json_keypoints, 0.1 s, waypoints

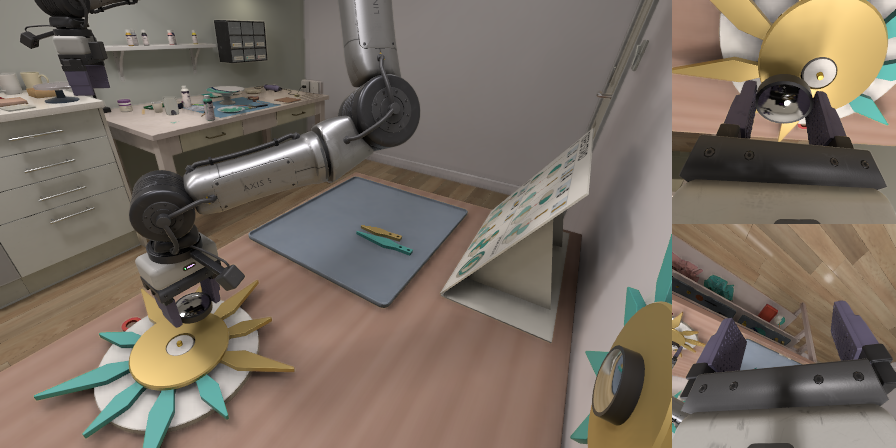R 553 -81 319, 0 0 -100, 0 -100 0, 94. L 313 447 77, 0 -1 -100, 79 61 -1, 55. Base. Camera 188 863 451, -21 -83 -52, -97 23 2
{"right": {"points": [552.9, -80.6, 438.9, 553.1, -23.7, 318.9, 553.0, -137.7, 318.9]}, "left": {"points": [312.6, 448.0, 196.6, 342.1, 469.7, 76.3, 282.9, 424.3, 76.8]}, "base": [0.0, 0.0, 0.000]}

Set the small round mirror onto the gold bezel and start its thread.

{"right": {"points": [552.9, -80.7, 438.9, 553.0, -23.8, 318.9, 552.9, -137.8, 319.0]}, "left": {"points": [333.7, 481.3, 195.5, 355.9, 504.9, 75.6, 311.4, 458.0, 75.5]}, "base": [-0.1, -0.1, 0.000]}
